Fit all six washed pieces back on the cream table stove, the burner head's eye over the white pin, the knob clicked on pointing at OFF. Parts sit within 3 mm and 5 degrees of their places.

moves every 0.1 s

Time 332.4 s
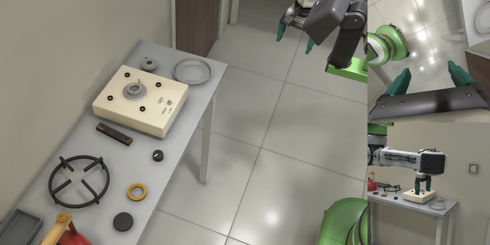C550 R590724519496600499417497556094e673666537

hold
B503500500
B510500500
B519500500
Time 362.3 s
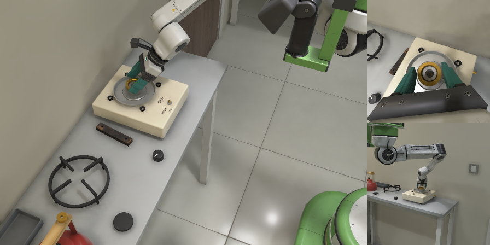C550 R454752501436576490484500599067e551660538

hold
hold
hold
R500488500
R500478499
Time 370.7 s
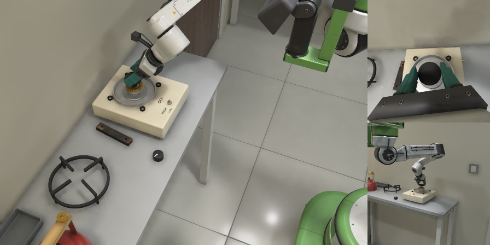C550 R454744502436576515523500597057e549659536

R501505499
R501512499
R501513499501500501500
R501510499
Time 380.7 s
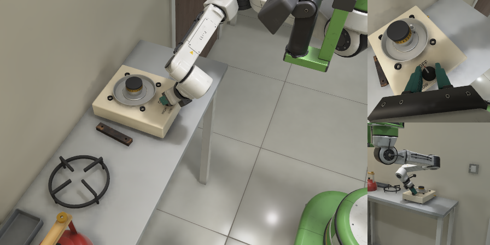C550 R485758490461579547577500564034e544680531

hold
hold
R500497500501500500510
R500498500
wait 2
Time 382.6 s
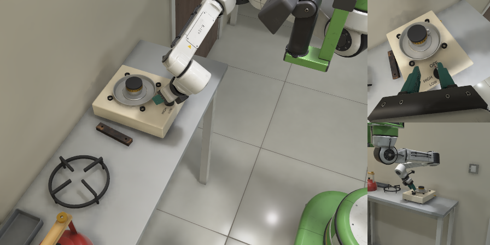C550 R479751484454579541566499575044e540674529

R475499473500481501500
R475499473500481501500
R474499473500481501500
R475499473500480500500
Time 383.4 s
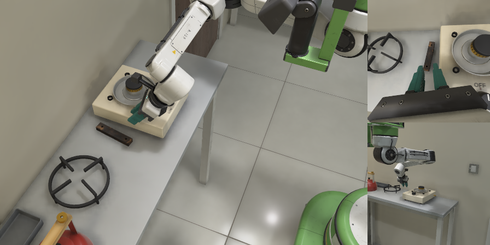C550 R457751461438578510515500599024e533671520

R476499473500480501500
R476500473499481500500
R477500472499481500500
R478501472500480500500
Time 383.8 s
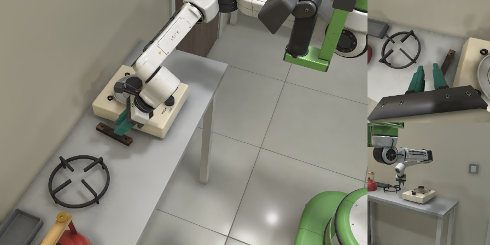C550 R447751449438578492487500599024e529671514

R478501472500480500500
R477501473499481501500
R477500473499481501500
R477500473499480501500
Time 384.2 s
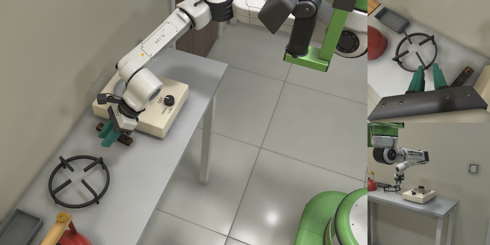C550 R437751437442578475459499591024e525675507

R478501473499480501500
R479502475499482500500
R481503476499483500500
R487504482499487500500
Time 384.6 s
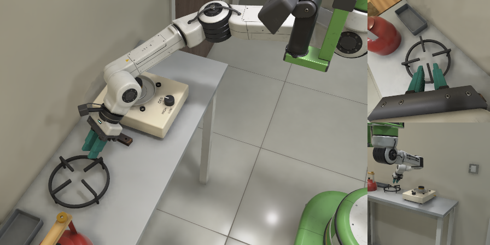C550 R428752426451577459436500577024e522687496

R492506490500492501500
R496506496
R500507498
hold
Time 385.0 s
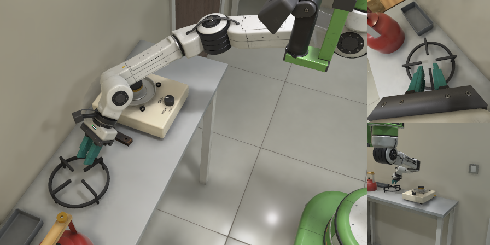C550 R426755423454577456431500572024e522691491

hold
hold
R498512498499499500500
R496523496
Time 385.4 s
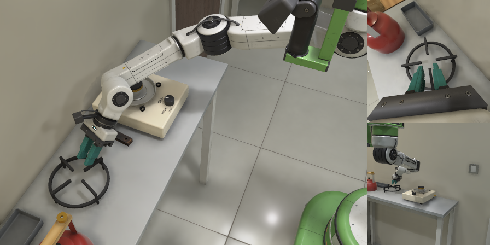C550 R425756423454577455430500572024e522693490

R497527495
R499520498500500500476
R500512500
R500506500
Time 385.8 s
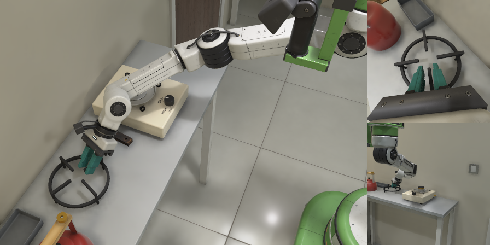C550 R425766422455577455430501571024e523699485

hold
hold
hold
hold
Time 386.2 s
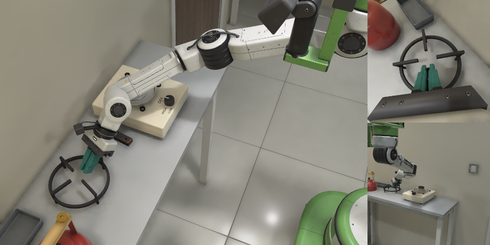C550 R424766422454577455430500572008e523699484

hold
hold
R502488504
R505476510500501500500
R508466522500503501500
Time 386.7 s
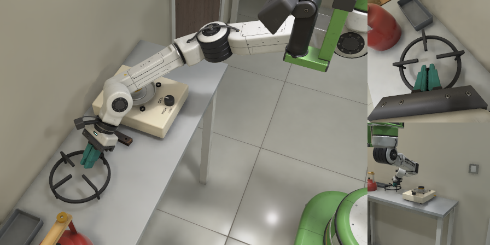C550 R426760425454577456431500572008e522696489

R514466531499504501500
R517467539499505501500
R519468542499506500500
R521471544499506500500
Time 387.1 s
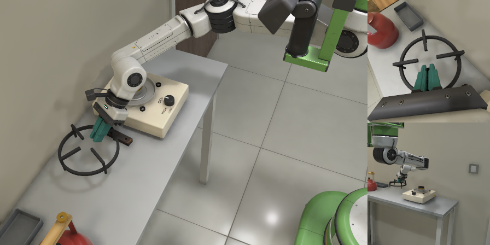C550 R433748441451577460437500578008e527685509

R521474545499506500500
R521477546500506501500
R521477546500506501500
R522479548499506501500
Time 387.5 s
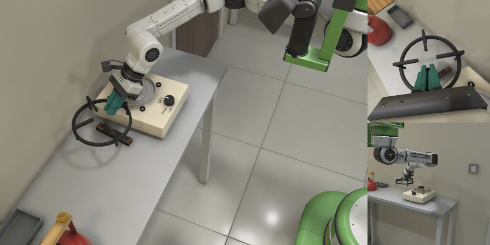C550 R443739461447577465444500583008e538676526

R522482549499507500500
R522485549499507500500
R522488549499507501500
R522493550500507501500e537491527
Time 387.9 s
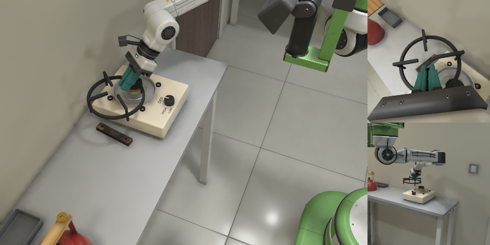C550 R452734482444577470453500588008e552671539

R523499550500506501500e535495523
R522507547500506501500
R520513543499506501500
R514515530499504500500
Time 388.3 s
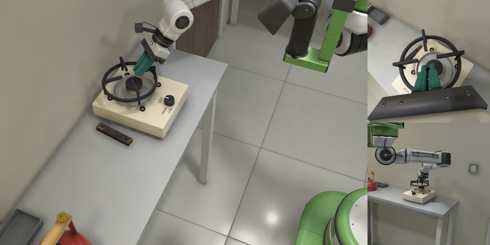C550 R461738501441577475461500592008e567671548

R508512518500503500500
R504508507
R502505502500500501500
R501503500
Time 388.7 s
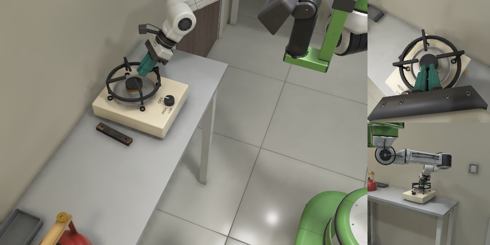C550 R463742504441577476462500593008e570674549

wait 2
R500498500
hold
R500498500499500502500
hold
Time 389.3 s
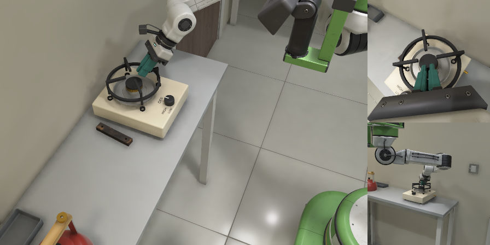C550 R462743504440576475462500593008e570675549

hold
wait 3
R500497500
hold
hold
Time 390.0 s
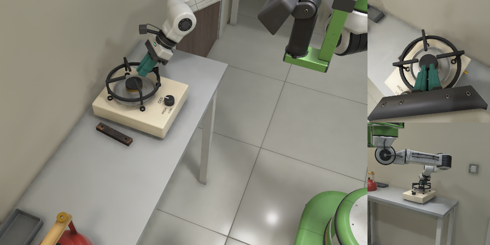C550 R462742504440576475462500593008e570675549

hold
R501506499
R501514499
R500515499500500500500
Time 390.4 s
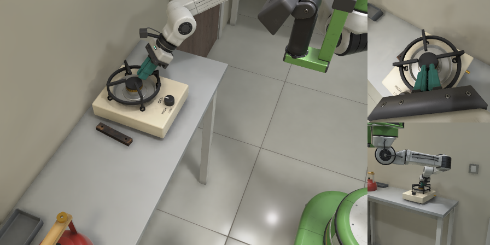C550 R462747504440576475462500593008e570677549

R500509500
R501504500
R501502500
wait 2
R500501499500500500510
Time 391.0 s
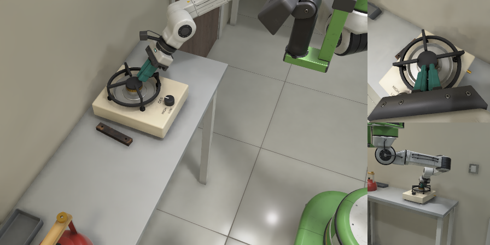C550 R462749504440576476462500593008e570678549

hold
R500500500
hold
hold
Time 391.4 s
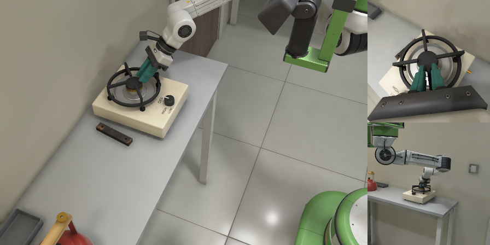C550 R462749504440576475462500593018e570678549

hold
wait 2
R502488500
R505476501
R513467505
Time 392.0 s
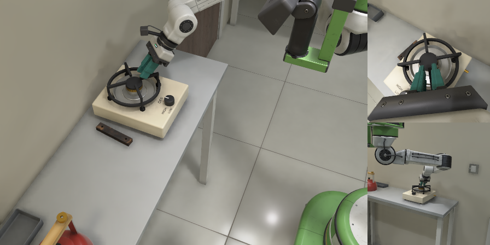C550 R464742504440577476462500593018e571675549

R522464510500500500540
R528463512500500500540
R529465511500500500540
R524473509500500499540
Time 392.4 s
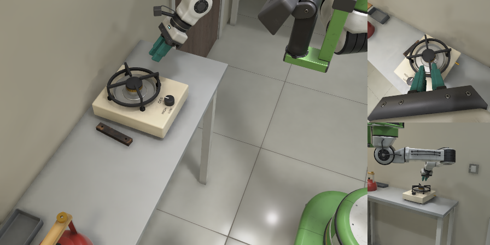C550 R475727509440577476463500593022e583665554

R517481507500500499540
R509490504500500500540
R504497501500500500534
hold
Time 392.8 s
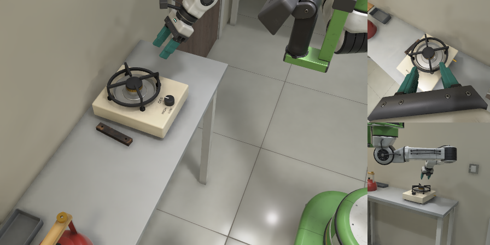C550 R479724510440577476463500593058e588661555

hold
hold
hold
hold
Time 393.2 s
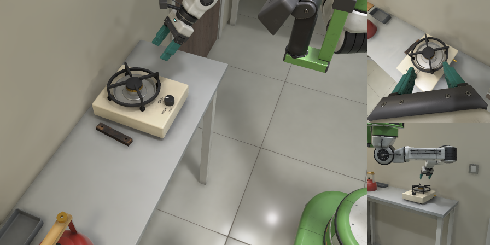C550 R479724510441577476463500593070e588661555

R500499500
hold
hold
hold
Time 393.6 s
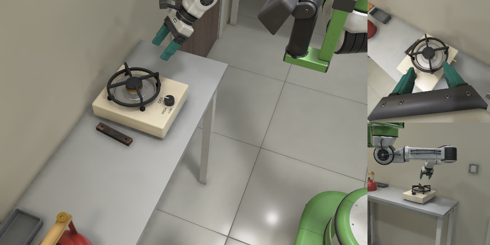C550 R479724510441577476463500593070e588661555

done
